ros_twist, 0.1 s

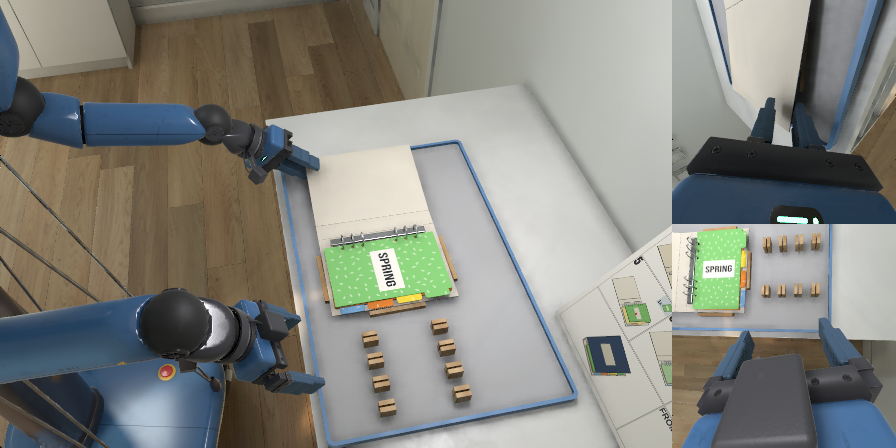R 517 -123 140, 56 24 -79, 39 -92 -1, 94. L 489 335 46, 74 16 -65, -66 5 -75, 27. Camera 602 -488 888, -5 63 -78, 100 4 -3

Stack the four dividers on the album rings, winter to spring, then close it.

right_twist: {linear: {x: 0.000, y: 0.000, z: 0.000}, angular: {x: 0.00, y: 0.00, z: 0.00}}
right_gripper: {position: 0.094}
left_twist: {linear: {x: 0.008, y: -0.039, z: 0.109}, angular: {x: 0.80, y: 0.10, z: -0.67}}
left_gripper: {position: 0.026}
